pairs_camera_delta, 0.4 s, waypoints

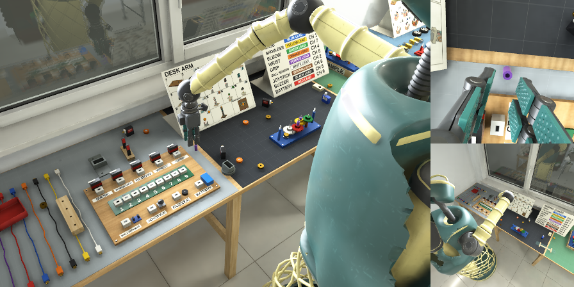R -97 -21 1451, 0 75 66, 42 60 -68, 29. Base. Camera 1017, 0 -75 -66

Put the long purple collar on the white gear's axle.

position x=+1 y=+28 z=+22 grip=-9
